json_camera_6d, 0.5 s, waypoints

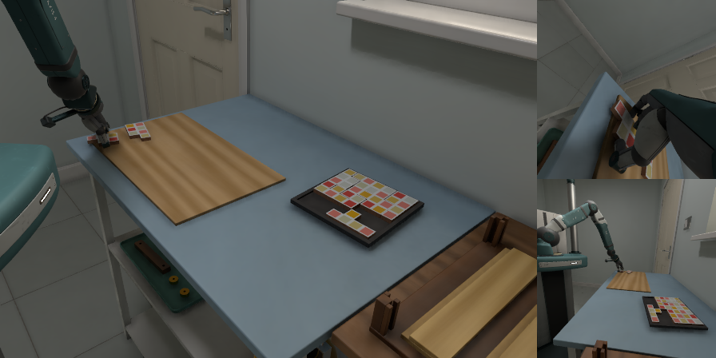R -412 -95 1128, 28 75 60, -36 -49 79, 29, tips 16 16 107, 16 77 108, 7 43 73. Base. Camera 518, 2 -86 -52
{"arm": {"position": [-0.412, -0.095, 1.128], "rotation": [-0.888, 0.440, -0.136, -0.364, -0.490, 0.792], "gripper": 0.029, "thumb": [0.016, 0.016, 0.107], "index": [0.016, 0.077, 0.108], "middle": [0.007, 0.043, 0.073]}, "base": [0.000, 0.000, 0.000]}

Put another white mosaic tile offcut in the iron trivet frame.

{"arm": {"position": [-0.407, -0.102, 1.119], "rotation": [-0.890, 0.437, -0.132, -0.359, -0.491, 0.794], "gripper": 0.013, "thumb": [0.016, 0.027, 0.105], "index": [0.017, 0.067, 0.105], "middle": [0.007, 0.044, 0.070]}, "base": [0.000, 0.000, 0.000]}
